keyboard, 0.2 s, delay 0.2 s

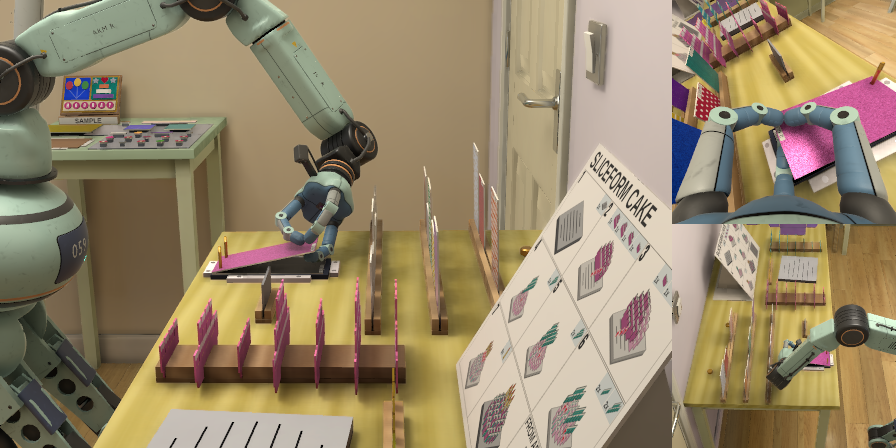R -55 413 1346, -28 41 -87, -54 68 49, 8, tips 0 -9 133, 8 4 133, -15 9 147. Base. Camera 463, -1 27 96, 100 2 0

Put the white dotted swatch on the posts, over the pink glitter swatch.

> d10 r5 l2 x1
